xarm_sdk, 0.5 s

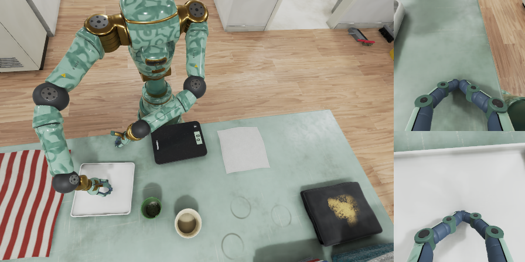R 481 -325 16, 16 44 -88, 94 -34 0, 0, tips 0 -1 95, 0 4 97. L 306 -261 11, -23 -63 -74, -94 35 0, 0, tips 0 5 96, 0 -4 97. Camera 683 -156 782, -36 26 -89, 39 91 11
right.set_servo_cartesian([481.3, -324.7, 16.4, -179.7, -27.9, 69.8])
right.set_gripper_position(0)
right.move_thumb(0.0, -0.7, 95.1)
right.move_index(0.0, 3.7, 96.5)
left.set_servo_cartesian([306.0, -261.2, 11.1, -179.9, -41.9, -110.6])
left.set_gripper_position(0)
left.move_thumb(0.0, 4.7, 96.5)
left.move_index(0.0, -4.5, 97.2)

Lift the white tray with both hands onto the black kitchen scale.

right.set_servo_cartesian([480.9, -325.5, 31.3, -179.8, -27.9, 69.8])
right.set_gripper_position(32)
right.move_thumb(0.0, -11.4, 95.3)
right.move_index(0.0, 9.9, 96.2)
left.set_servo_cartesian([306.3, -260.8, 26.4, -180.0, -41.9, -110.1])
left.set_gripper_position(1)
left.move_thumb(0.0, 0.7, 90.3)
left.move_index(0.0, 7.7, 87.3)
